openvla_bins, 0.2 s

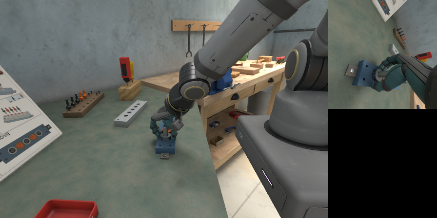R 6 78 502, 19 80 57, -82 -20 54, 43, tips 12 11 105, 20 67 105, 5 67 105. Base. Camera 1167, -4 -92 -39

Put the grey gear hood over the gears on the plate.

127 118 124 128 128 128 176 128 122 128 128 134 128 128 134 128 128 128 128
